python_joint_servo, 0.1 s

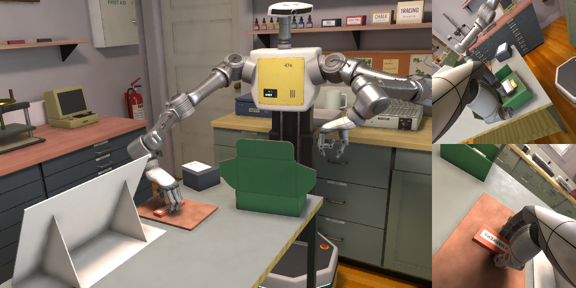R joints 61 32 -49 44 98 -68 -68, 775 -227 27, 0 0 -100, 21 98 0, 38, tips 14 21 134, 25 76 135, 6 76 135, -12 74 132. L joints 43 72 -34 108 116 -73 -53, 560 296 205, 0 -9 -100, 3 100 -9, 15, tips 15 -29 134, 16 -73 136, 7 -47 80, -11 -43 71. Torso joints 767. Base. Camera 1818 476 637, -86 -42 -30, -42 91 -5
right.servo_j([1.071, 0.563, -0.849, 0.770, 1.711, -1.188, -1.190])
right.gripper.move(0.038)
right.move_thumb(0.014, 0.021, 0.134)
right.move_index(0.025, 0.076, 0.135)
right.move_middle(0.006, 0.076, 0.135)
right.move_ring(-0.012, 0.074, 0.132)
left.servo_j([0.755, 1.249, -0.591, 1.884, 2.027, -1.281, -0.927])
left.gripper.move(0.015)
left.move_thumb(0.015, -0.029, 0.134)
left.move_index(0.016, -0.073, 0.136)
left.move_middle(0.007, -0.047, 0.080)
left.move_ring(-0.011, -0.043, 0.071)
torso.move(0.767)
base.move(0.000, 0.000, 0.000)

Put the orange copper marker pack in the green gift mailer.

right.gripper.move(0.021)
right.move_thumb(0.015, 0.037, 0.131)
right.move_index(0.024, 0.071, 0.134)
right.move_middle(0.006, 0.072, 0.134)
right.move_ring(-0.012, 0.072, 0.131)
left.move_index(0.016, -0.073, 0.135)
left.move_middle(0.007, -0.047, 0.081)
